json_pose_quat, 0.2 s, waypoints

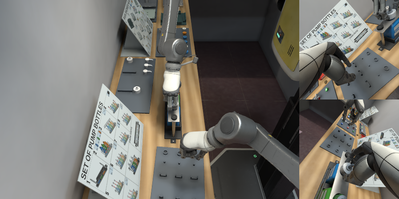R 508 26 1002, -1 0 -100, 19 98 -1, 28, tips 15 29 134, 27 74 135, 7 73 135, -11 47 60. L 451 290 1014, 0 0 -100, -97 26 0, 12, tips 15 -31 134, 16 -71 136, 7 -47 80, -11 -44 71. Base. Camera 550 768 1760, 6 -71 -70, -100 -4 -4
{"right": {"position": [0.508, 0.026, 1.002], "rotation": [0.004, -0.095, -0.996, 0.002], "gripper": 0.028, "thumb": [0.015, 0.029, 0.134], "index": [0.027, 0.074, 0.135], "middle": [0.007, 0.073, 0.135], "ring": [-0.011, 0.047, 0.060]}, "left": {"position": [0.451, 0.290, 1.014], "rotation": [0.000, -0.608, 0.794, 0.002], "gripper": 0.012, "thumb": [0.015, -0.031, 0.134], "index": [0.016, -0.071, 0.136], "middle": [0.007, -0.047, 0.080], "ring": [-0.011, -0.044, 0.071]}, "base": [0.000, 0.000, 0.000]}

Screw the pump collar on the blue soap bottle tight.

{"right": {"position": [0.508, 0.028, 1.002], "rotation": [0.001, -0.507, -0.862, -0.004], "gripper": 0.014, "thumb": [0.016, 0.055, 0.125], "index": [0.024, 0.061, 0.132], "middle": [0.006, 0.063, 0.131], "ring": [-0.011, 0.046, 0.061]}, "left": {"position": [0.451, 0.291, 1.013], "thumb": [0.015, -0.029, 0.134], "index": [0.016, -0.070, 0.135], "middle": [0.007, -0.047, 0.081]}, "base": [0.000, 0.000, -0.001]}
